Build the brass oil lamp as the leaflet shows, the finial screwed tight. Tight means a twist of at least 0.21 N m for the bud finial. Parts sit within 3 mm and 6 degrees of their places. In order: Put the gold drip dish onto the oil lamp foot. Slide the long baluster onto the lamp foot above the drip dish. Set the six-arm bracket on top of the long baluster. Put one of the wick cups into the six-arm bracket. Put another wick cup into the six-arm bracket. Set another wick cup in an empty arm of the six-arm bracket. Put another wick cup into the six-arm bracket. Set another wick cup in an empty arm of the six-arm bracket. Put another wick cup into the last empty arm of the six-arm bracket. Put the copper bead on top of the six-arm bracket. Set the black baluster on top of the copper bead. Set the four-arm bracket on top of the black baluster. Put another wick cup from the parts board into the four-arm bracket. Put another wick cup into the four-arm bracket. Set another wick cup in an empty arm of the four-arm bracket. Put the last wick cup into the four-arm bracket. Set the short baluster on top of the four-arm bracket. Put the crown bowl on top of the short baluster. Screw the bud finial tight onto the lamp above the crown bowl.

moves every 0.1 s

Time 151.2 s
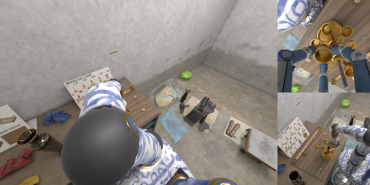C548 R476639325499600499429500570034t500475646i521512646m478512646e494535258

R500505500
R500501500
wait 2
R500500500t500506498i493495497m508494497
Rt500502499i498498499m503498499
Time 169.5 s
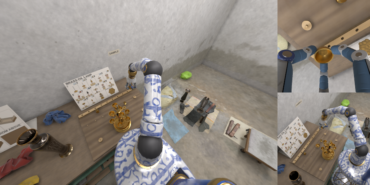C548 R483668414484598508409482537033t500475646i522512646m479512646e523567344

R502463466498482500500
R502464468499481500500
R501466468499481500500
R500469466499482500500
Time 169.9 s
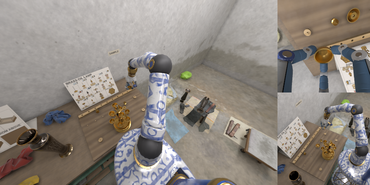C548 R484654401483598504403483514033t500475646i522512646m479512646e528554333

R499473463499482500500
R498477459498481500500
R496480457498481500500
R495483455499481500500
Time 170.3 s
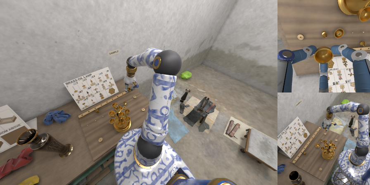C548 R483643384483599498402483487033t500475646i522512646m479512646e530544319

R495485453499482500500
R495486451499482500500
R494487449499482500500
R493488449498483500500
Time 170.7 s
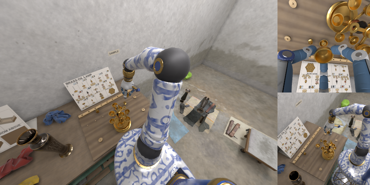C548 R481636361484599494410483459033t500475646i522512646m479512646e527535302

R493490451498485500500
R495494459499488500500
R496497470499492500500
R498498484
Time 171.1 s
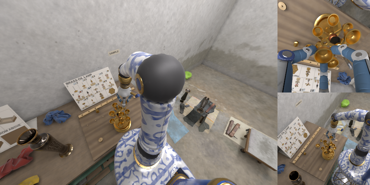C548 R479633343486599491419484444033t500475646i522512646m479512646e515531284

R499499495499498501500
R500499500499499501500
hold
R500501500
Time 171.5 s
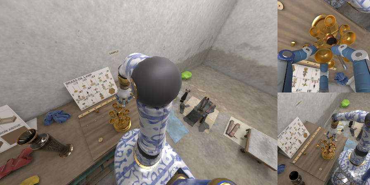C548 R478633342485598490420482443033t500475646i522512646m479512646e513531282

R499507499501500498500
R499513500501500497500
R499513500501500498500
R500511500
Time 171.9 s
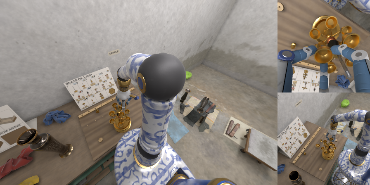C548 R478638342488599491419485443033t500475646i522512646m479512646e517531286

R500510499e511502511
R500509500e511502512
R501505501i491494496m510492496
hold
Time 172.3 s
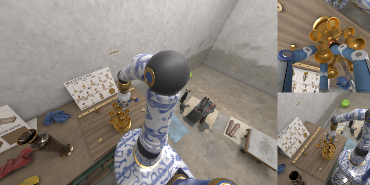C548 R478641342488599491419485443033t500475646i522512646m479512646e520532291

hold
R500500500
hold
Rt500507497i493495497m508495496
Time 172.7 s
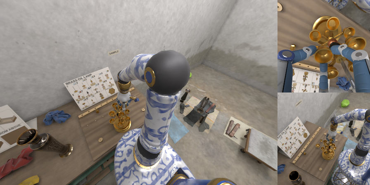C548 R478642342488599491419485443034t500475646i522512646m479512646e520532291

Rt500502499i498498499m503498499
Rt500499500i500501500m499500500
Rt500499500i501501500m499501500
Rt500499500i501501500m498501500
Rt500498500i502501500m498501500
Rt500497500i503502500m497501500
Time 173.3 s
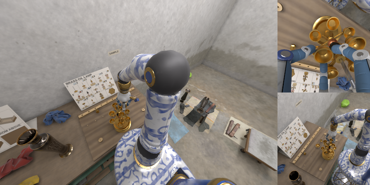C548 R478642342488599491419485443039t500472646i524513646m476514646e520532291

Rm497502500
Rt500498500m497502500
hold
R500498500t500499500i501501501
R500490500
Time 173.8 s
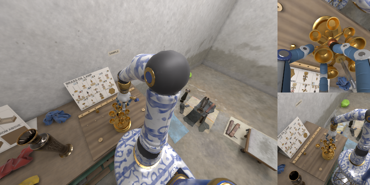C548 R478641342488599491419485443046t500469646i526515646m473516646e520532291

R498480502
R492473511
R485472522t500502500i497499500m502499500
R474481530500504500500t500505500i495497500m504498500
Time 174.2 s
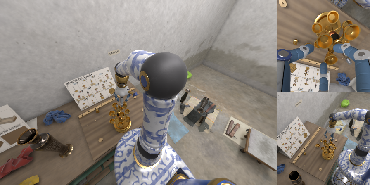C548 R475631347488599492419486443046t500469646i527515647m473516646e519531290

R463494532500509499500m504498500
R455510526501514498500t500505500i495497500m504498500
R451522517502518498500t500504500m504498500
R451529510502521498500t500501500i497499499m502499500
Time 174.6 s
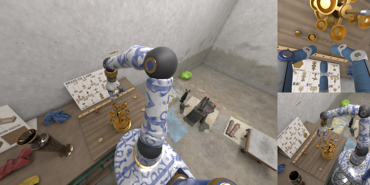C548 R457634357490599494409489459034t500475646i521512647m478513646e520539312

R454533507502523498500t500505498i493496497m506496497
R456535505502524498500t500501500i499499500m501499500
R456537503502524498500t500504499i496497499m504497499
R457538502501524498500t500506498i493496497m508496497
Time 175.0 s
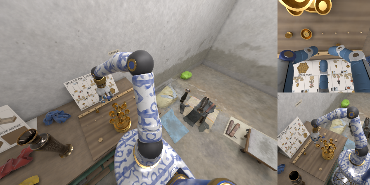C548 R438649360493600498401493492026t500478646i517510646m481511646e504547324

R458538502501524498500t500499501i503502501m499501501
R458539503501524497500i505503502
R458540503501523497500
R459540505501521498500m498501501
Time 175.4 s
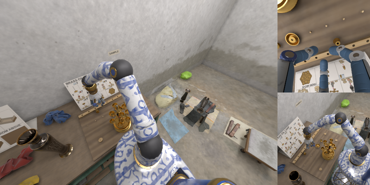C548 R422663360498600499403498523027t500478646i518510646m482511646e485560331

R461539506500519499500
R469533506500515499500
R478526504501510499500
R488515502501505500500
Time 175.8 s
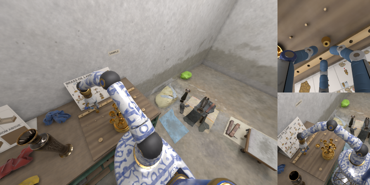C548 R407679363501600499412502548029t500477647i519511647m480512647e470576333

hold
hold
hold
R499511500
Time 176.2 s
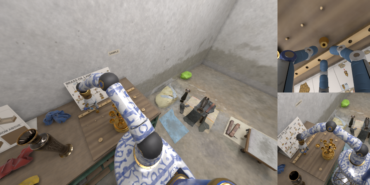C548 R406681363501600499413501549029t500477647i519511647m480512647e469577333

R499521500
R500525500
R500523500e499514506
R500520500e498513505
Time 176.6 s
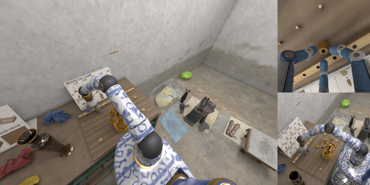C548 R406690363501600499413501549029t500477647i519511647m480512647e468583335

R501515500
R500508499
hold
hold
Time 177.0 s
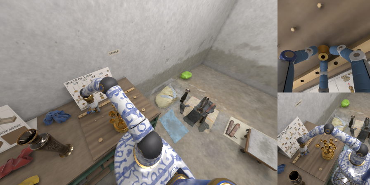C548 R406695363501600499413501549029t500477647i519511647m480512647e467585336

Rt500503500i498499500m502498500
Rt500509500i493496500m507496500
Rt500505500i496498500m504498500
Rt500509496i488493494m512493494
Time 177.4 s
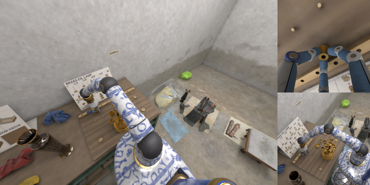C548 R406694363501600499413501549018t500483647i515509647m485509647e467585336

Rt500519489i475486483m525485483
Rt500528482i467481473m533481472
Rt500522487i474486481m527484480
Rt500520488i474487482
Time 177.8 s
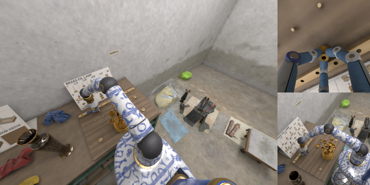C548 R406695363501600499413501549010t500487645i511506644m488508645e467585336

hold
hold
R500493500
R500487500
R500481500
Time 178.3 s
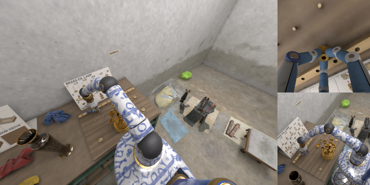C548 R406692363501600499413501549010t500487645i511506645m487507645e467584335

R502476500
R509469495t500523486i471486477m531482475
R517462489t500525483i468484473m534480471
R522455486t500528481i465482469m536478466
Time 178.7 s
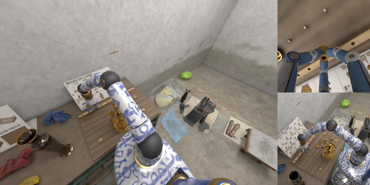C548 R409679361500600500413500549010t500488644i511506645m487508645e472573332

R524451485
R524450485
R525451485m537478466
R529454485e532467479
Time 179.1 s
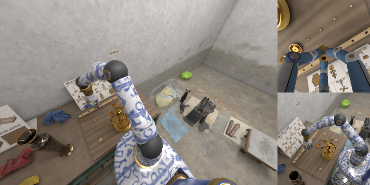C548 R418661355500600500413500549010t500488644i511506645m487507645e484555324

R534457484e534468476
R538460483
R539461483
R540462483
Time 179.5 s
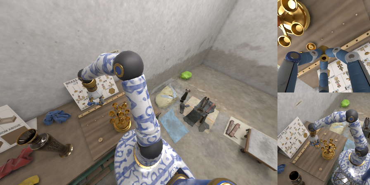C548 R435640348500600500413500549010t500488644i511506645m487508645e499541311

R540463483
R540464483t500527482i465483469m537478465
R541464483
R541464483
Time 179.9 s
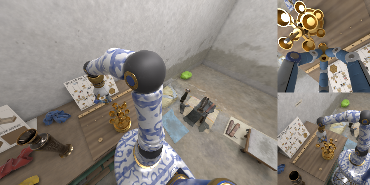C548 R453624340500600500413500549010t500488644i511506644m487508645e510532289

R540465484
R534471486
R526480489
R514489495
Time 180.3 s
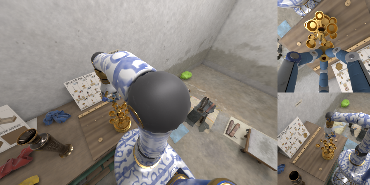C548 R467612335499600500413499549010t500488644i511506644m487508645e513530269

R505496499
hold
hold
R501505499502500503500
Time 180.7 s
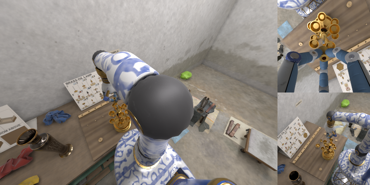C548 R469611334500600499413500549010t500488644i511506645m487508645e513530269

R502512498504500507500
R502513497503500506500
R501512499t499526482i464484468m537478464
R500511500
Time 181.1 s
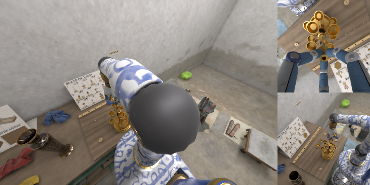C548 R469617334493600503413493549010t500488644i511506644m487508645e514531265

R500510500
R500509499
R500508500
hold
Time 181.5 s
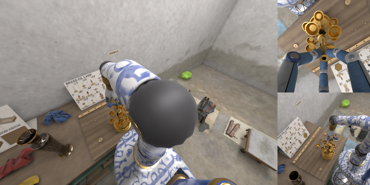C548 R469621333493600503413493549010t500488644i510507644m487508645e514531266

R500501500t499525483i465483469m537478465
hold
hold
R500509500501500501500
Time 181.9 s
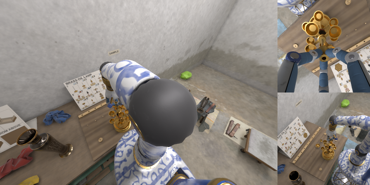C548 R469622333493600503413493549010t500488644i510507644m487507645e514531267

R500519500
R500525500
R500526500
R500521500t499525483i465484469m538479464
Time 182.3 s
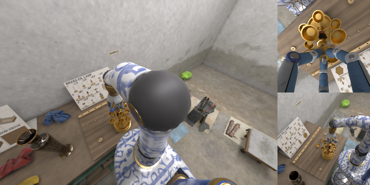C548 R469633333492600504413492549010t500488644i510506644m487507645e513530271

R500514500
R500506500
R500501500
Rt499525484
R500500500
hold
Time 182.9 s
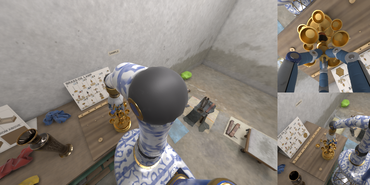C548 R469635333492600504413491549010t500488644i510507644m487508645e513530274

Rt499525484
Rt499513493i480491487m522487485
Rt500500499i499500500m501500500
Rt500499500i501500500m499500500
Rt500499500i501501500m499500500
Rt500499500i501501500m499500500
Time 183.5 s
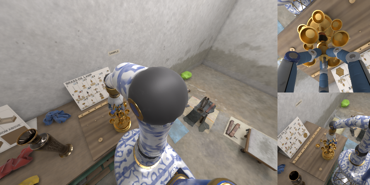C548 R469635333492600504413491549014t500486645i512507645m485509646e513530274

Rt500498500i502501500m499501500
Rt500494501i506503500m496502500
Rt500492501i506503501m496503500
Rt500494501m497502500
hold
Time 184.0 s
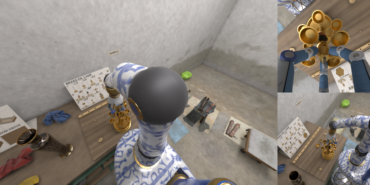C548 R469636333492600504413491549027t500478646i518511646m481511646e513530274

R500495500
R501485499
R501473501500501500500
R498464505500503500500i501500501
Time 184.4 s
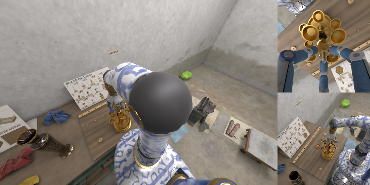C548 R469629334492600504414491549029t500477646i519511646m480511646e513530269

R491466513499504499500t500493501i507504501m494503501
R483475524499505499500t500488500i511506500m489506500
R477492534499506499500t500484500i514508499m486508500
R475510540499507499500t500488500i511506500m489506500
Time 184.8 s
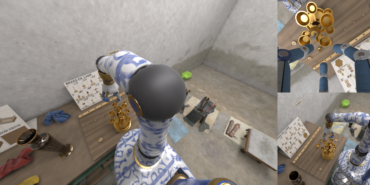C548 R464619341493600504417492555046t500468646i526515647m473515646e512530278

R475525541499507499500i507504500
R479535539500508499500m497502500e492515563
R484542536500508499500e491518557
R489545532500508499500
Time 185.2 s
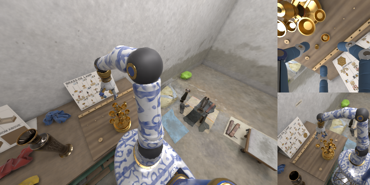C548 R454630358497600502423496564065t500459647i535520647m465520647e509536305

R492549528500508499500
R496552525500508500500
R500554521500508500500
R503554516500508499500
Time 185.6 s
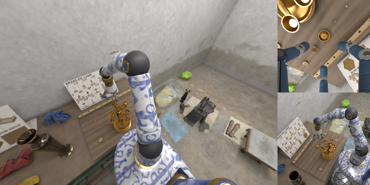C548 R452655370499600500432499574066t500459647i535520647m465521647e502547323

R503556512500507499500
R500556509500506500500
R499551505500506500500
R499541502501504500500
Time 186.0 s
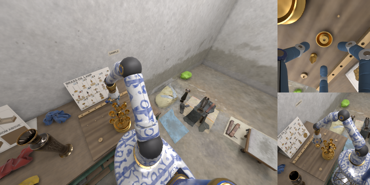C548 R452678374500600499440501580066t500459647i535520647m465521647e496559334

R499527501501502500500
R500512500
hold
hold
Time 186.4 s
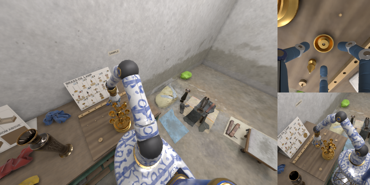C548 R452685375500600499442501581066t500459647i535520647m465521647e493563337

hold
R499510500
R499521500
R500525500e496516510
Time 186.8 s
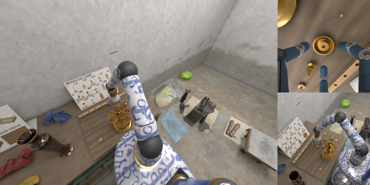C548 R452690375500600499442501581066t500459647i535520647m465521647e492565339

R501523500
R501519500
R500515499
R500508500
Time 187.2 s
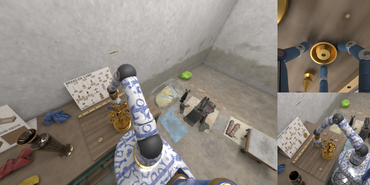C548 R452698374500600499442501581066t500459647i535520647m465521647e490571342

hold
hold
Rt500503500i498499500m502499500
Rt500508500i493496500m507496500
Rt500503500i498499500m501499500
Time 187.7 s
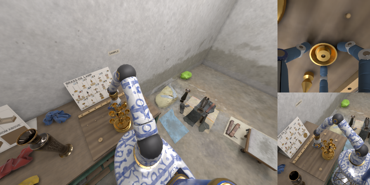C548 R452699375500600500442500581060t500462647i533519647m467519647e490571342

Rt500504499i494497499m506497499
Rt500503499
Rt500504499i495497499m506497499
Rm504497499
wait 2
R500494500
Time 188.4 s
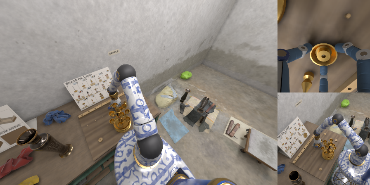C548 R452699375500600500442500581053t500465646i530517646m470517646e490571342

R500487500
R500481499
R500476500
R503468501
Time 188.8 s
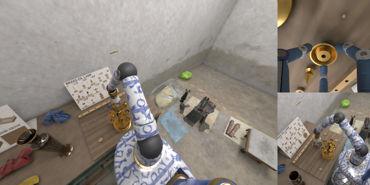C548 R452691374500600500442500581053t500465646i530517646m470517646e492566339

R506460503
R509454506
R512451509
R512449506
